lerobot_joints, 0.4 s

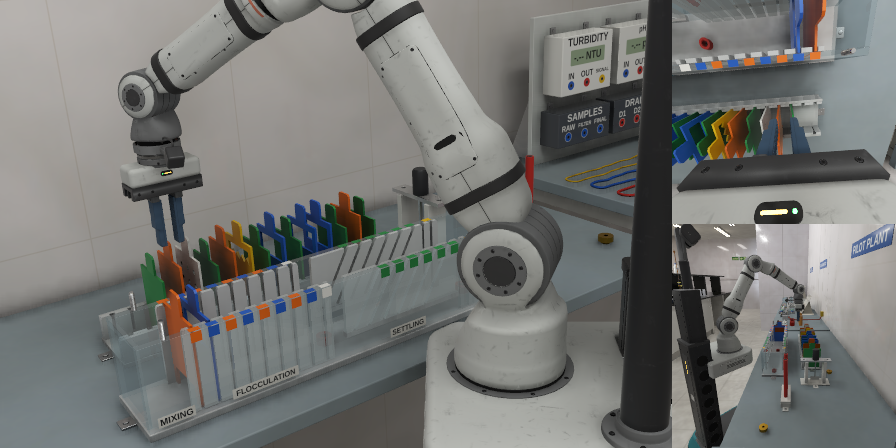R joints 17 23 98 1 59 31, 565 -157 1001, 0 1 -100, 76 65 1, 17. Torso joints 461. Base. Camera 138 931 1422, 14 -93 -35, -99 -13 -7
{"j1.pos": 17.5, "j2.pos": 23.3, "j3.pos": 97.8, "j4.pos": 0.7, "j5.pos": 59.0, "j6.pos": 31.4, "grip.pos": 15, "t1.pos": 460.8, "forward.pos": 0.0, "left.pos": 0.0, "turn_left.pos": 0.0}

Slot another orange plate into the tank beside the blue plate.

{"j1.pos": 22.0, "j2.pos": 30.1, "j3.pos": 87.4, "j4.pos": 0.6, "j5.pos": 62.6, "j6.pos": 26.9, "grip.pos": 15, "t1.pos": 460.8, "forward.pos": 0.2, "left.pos": 0.0, "turn_left.pos": 0.0}
